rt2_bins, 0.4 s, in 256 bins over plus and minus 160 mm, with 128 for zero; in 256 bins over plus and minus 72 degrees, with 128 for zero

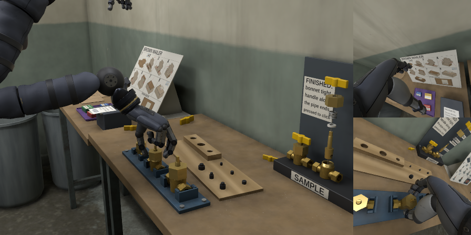R 158 -496 64, 0 0 -100, 43 -90 0, 39, tips 15 20 124, 24 74 126, 6 74 126, -10 42 60, -22 39 54. L 580 -94 427, 0 0 -100, -100 0 0, 96, tips 15 12 123, 21 -106 124, 4 -106 125, -13 -107 122, -28 -104 102. Base. Camera -624 -1000 448, 83 47 -30, 48 -88 -3

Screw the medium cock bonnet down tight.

0 128 128 128 128 128 167 150 128 128 128 128 128 128 128 128 128 128 127 131 128 128 129 128 128 128 128 128 128 0 128 128 128 128 128 128 128 128 128 128 128 128 128 128 128 128 128 128
